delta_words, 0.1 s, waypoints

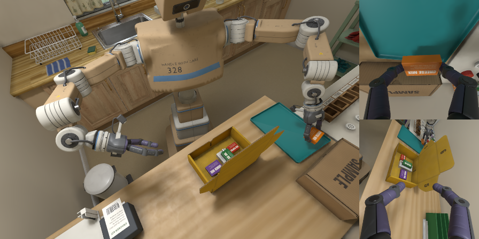R -131 464 237, 86 50 6, 41 -63 -66, 56, tips 0 -37 146, 0 36 147. L 526 682 375, 30 89 -35, 77 0 64, 65, tips 0 46 146, 0 -35 147. Base. Camera 1609, -9 80 60, 99 12 0

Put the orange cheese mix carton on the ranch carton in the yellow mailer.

R right 0 tipaway 0 open 1t500499500i500500500 L left 52 up 17 away 3 tipaway 2 cw 11 tipleft 1 close 14t500489499i500517497 B500500500
